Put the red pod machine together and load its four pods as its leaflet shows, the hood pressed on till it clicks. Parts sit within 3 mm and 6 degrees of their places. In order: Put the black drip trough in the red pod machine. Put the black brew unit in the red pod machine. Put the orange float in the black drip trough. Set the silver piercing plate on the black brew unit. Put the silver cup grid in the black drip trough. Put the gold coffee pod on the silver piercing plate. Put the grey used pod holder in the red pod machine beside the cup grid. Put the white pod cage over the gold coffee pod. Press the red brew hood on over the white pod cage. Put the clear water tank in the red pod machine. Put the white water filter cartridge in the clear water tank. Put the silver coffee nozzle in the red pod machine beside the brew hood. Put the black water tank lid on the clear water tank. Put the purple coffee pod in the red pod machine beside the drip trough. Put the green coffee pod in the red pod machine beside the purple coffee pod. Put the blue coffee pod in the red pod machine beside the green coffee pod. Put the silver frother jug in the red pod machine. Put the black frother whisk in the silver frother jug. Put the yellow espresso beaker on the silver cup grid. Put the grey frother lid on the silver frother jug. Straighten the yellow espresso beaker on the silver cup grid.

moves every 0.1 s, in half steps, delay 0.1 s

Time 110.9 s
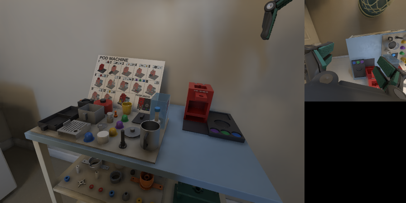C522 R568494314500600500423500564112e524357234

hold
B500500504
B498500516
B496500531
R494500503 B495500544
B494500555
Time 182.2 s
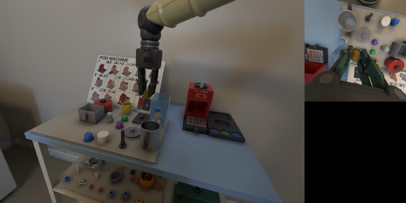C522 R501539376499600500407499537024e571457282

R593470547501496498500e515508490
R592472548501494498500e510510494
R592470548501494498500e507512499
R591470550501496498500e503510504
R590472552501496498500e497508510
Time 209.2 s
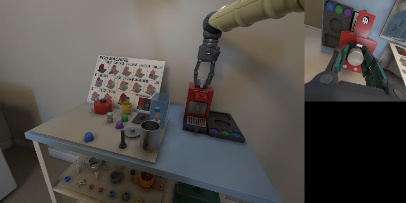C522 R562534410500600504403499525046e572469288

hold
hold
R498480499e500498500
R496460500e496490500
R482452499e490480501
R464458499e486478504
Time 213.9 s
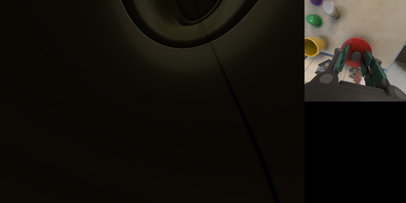C522 R442567411500600500403500525043e515476321

hold
R500500500
hold
hold
hold
R500476500e504494497
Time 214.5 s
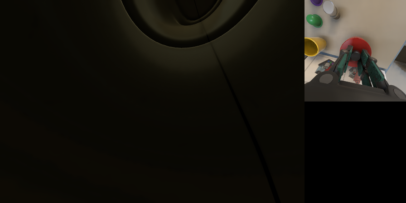C522 R442567411500600500403500525026e515476321

R503452499e508482493
R517432498e514468487
R536430497e524462481
R561436497e542468478
R582448500e556476474
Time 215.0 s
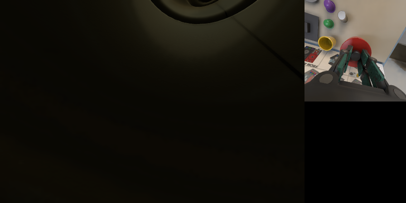C522 R448552411500600500403500525026e519470318

R594454499e562480470
R597456499e559482471
R595458498e559484468
R595458498e553484470
R597458499e550486471
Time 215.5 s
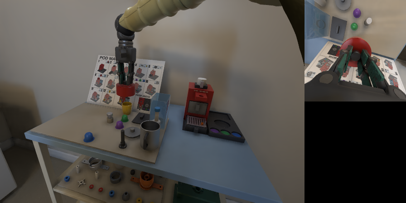C522 R474540411500600500403500525026e535464310

R597458499e549488470
R597458499e544488470
R596458500e541490470
R597458499e541494472
R597460499e539494471
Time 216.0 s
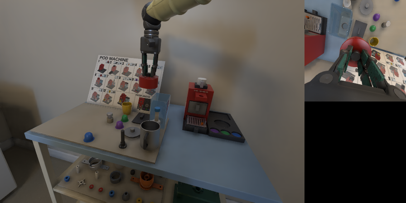C522 R501528410500600500403500525026e549461301

R597458499e533494473
R595458498e530494475
R595458498e527494476
R595460498e525496480
R598464499e521498482
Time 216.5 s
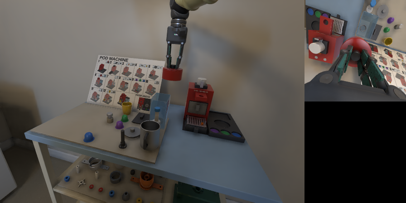C522 R528517410500600500403500525026e559459294

R598468499e520500481
R599478498501500498500e522506485
R598490499e520512488
R582502500e516514493
R560512499e514514496
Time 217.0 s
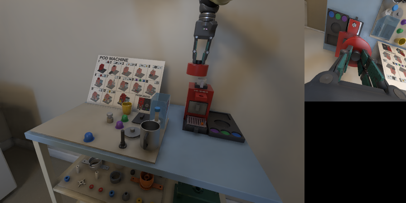C522 R556512410500600501403500525026e565461290

R530508499
hold
R497498501
hold
hold
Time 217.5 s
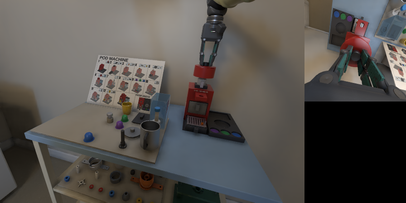C522 R562513410500600501403500525026e566463289

R497508501503500499500
R496518503504500500500
R496526503503500499500
R499530502
R500534500
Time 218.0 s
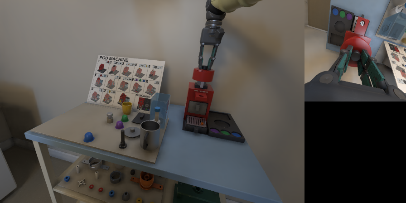C522 R562518410501600502403500525026e568463289

R498534499
R498530499
R498524499e509516500
R498522499
R500520500
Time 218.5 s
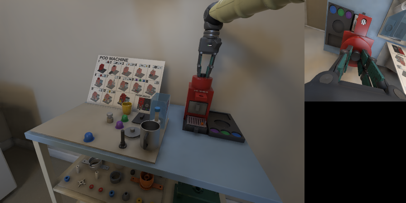C522 R562526410501600502403500525026e569467289

R498518499
hold
hold
R498512499
R498506499
R498500499
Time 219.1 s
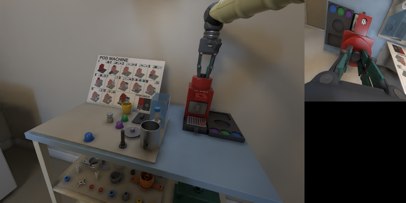C522 R562526410501600503403500525026e570467289

R498494499
hold
R498492499
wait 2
R498494499500500500510
R498494499500500500508
hold
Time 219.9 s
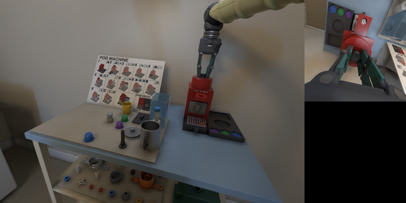C522 R562526411501600503403500525028e570467289

hold
hold
hold
R498498499
hold
hold
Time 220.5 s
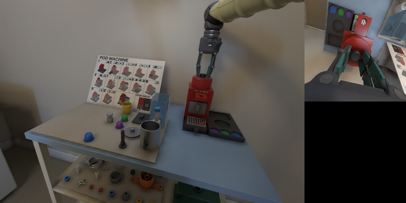C522 R562526410501600503403500525034e569467289

R496482498
R490466497500500500515
R469470485
R447486476498502499535e506484485
R428496465e511484481
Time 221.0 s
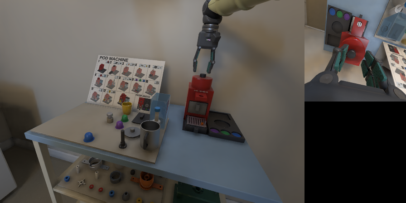C522 R557521408501600503403500526053e569463287

R412508461499502502522e512484479
R409522459e509486484
R413536459497502501500e508496490
R418552462
R423562466
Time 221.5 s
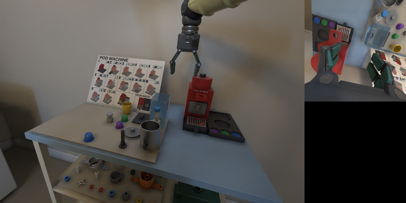C522 R534526398501600502404501527084e572460283

R425566466
R427564467498502504500e500514509
R440554472e499516511
R458542481e497512510
R478522490e499506506
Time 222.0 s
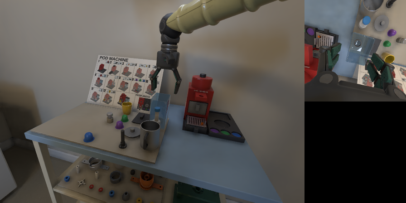C522 R516543389500600501404500528084e571462284

Re501504503
hold
hold
R497520501498498499500
R497538501498496499500
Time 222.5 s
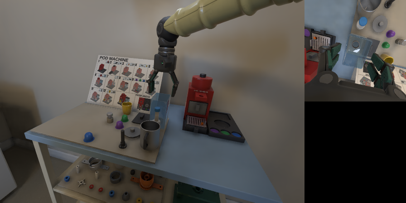C522 R514545388500600500404500528084e571463285

R499540502
R499530502e503518506
R498516499
hold
hold
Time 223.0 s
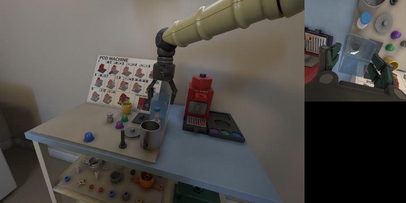C522 R514553388500600500404500527084e571466287

R498498499500500500475
hold
hold
R500500500
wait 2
R500476500
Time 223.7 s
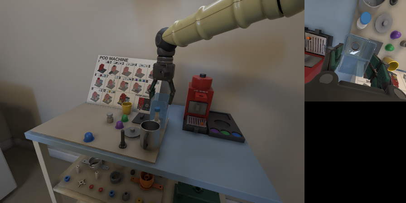C522 R514553388500600500404500527069e571466287

R504448500500502500500
R514420499500508500500e501470482
R528406499500516500500e506468476
R543404501500524500500e506466473
R552408501500528500500e506466473
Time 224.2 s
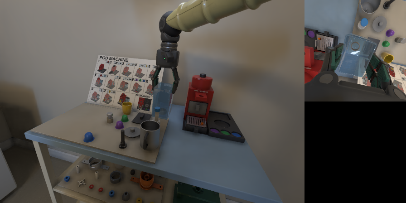C522 R517538388500600500406500533069e572460283

R554408502500528500500e503468474
R551406503500528500500e498466478
R552408506500530500500e495468484
R555408508501530498500e492468486
R560414510499532497500e490474490
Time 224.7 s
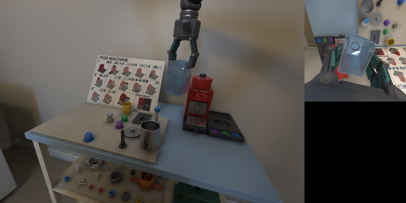C522 R532512390499600500418499558069e572451276

R564420512500536500500e489480496
R574438518500542500500e488486500
R588458523501548498500e489494508
R595478530501552498500e490504515
R599492532500556500500e486512525
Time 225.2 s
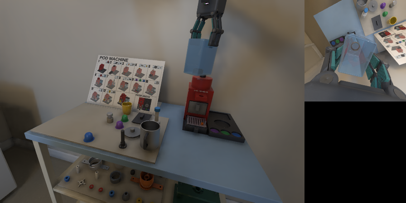C522 R552493394499600500446500584069e570447275

R599500536501556498500e482518533
R595504539501556498500e476526544
R591514541501556498500e471536553
R586528543501552498500e467546560
R573552538501544498500e475552554
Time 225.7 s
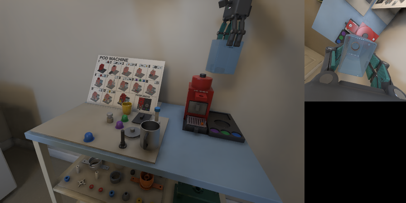C522 R580493404498600500497500600069e564453286

R556572531500534496500e485554540
R537590520500522496500e505548521
R519600511501512498500e522540501
R507606504e533536491
R502606501
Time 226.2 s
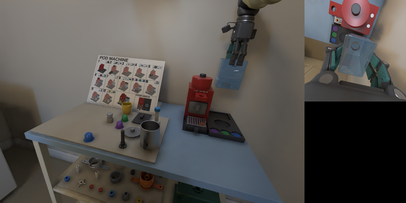C522 R594514411500600500525500597069e562467295

R499606502
R496602500
R496584498
R499562497e517530498
R498532499e509520500
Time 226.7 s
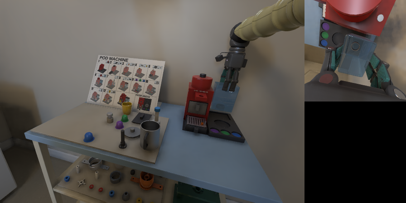C522 R594542412500600500525500597069e568475294

hold
hold
hold
R498498499
hold
